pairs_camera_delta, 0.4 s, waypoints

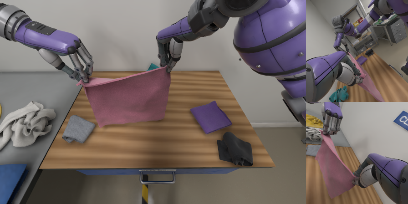R 41 -102 356, -3 62 79, -65 -61 45, 0, tips 15 40 125, 21 52 126, 3 47 126, -12 47 121. L -187 -66 327, 20 62 75, -98 15 14, 0, tips 17 -37 125, 21 -51 126, 4 -48 123, -12 -47 120. Base. Head 0 50. Camera 1302, 0 -64 -77

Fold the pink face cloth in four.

R: position x=-5 y=+30 z=-20 rotation rx=-1.8 ry=+0.5 rz=-1.5 thumb thumb_x=+3 thumb_y=+23 thumb_z=-9 index index_x=-2 index_y=-17 index_z=-7 middle middle_x=+1 middle_y=-7 middle_z=-4 | L: position x=-4 y=+31 z=-21 rotation rx=-0.2 ry=+0.1 rz=+0.1 thumb thumb_x=+2 thumb_y=-31 thumb_z=-14 index index_x=-2 index_y=+20 index_z=-9 middle middle_x=+1 middle_y=+4 middle_z=-1 ring ring_x=+0 ring_y=+0 ring_z=+0 | base forward=+0 left=+0 turn_left=+0.0 | head pan=-0.1 tilt=-0.2
